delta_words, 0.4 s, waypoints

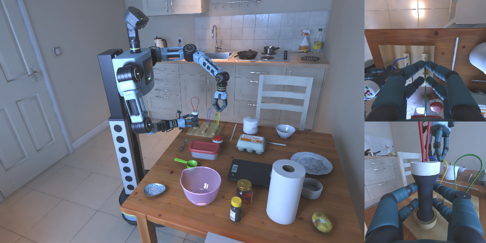R 45 718 1432, 96 0 27, 27 0 -96, 21, tips 19 -18 130, 19 19 130, -19 19 130, -19 -18 130. L 214 650 1433, -6 100 2, 92 7 -39, 0, tips 19 6 132, 19 -7 132, -19 -9 131, -19 9 131. Base. Camera 788, -3 45 89, 100 7 0

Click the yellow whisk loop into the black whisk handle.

R right 0 tipaway 0 close 15t500528486i500455465m500455465r500542471 L right 1 up 21t500495498i500508497m500505498r500495498 B500500500
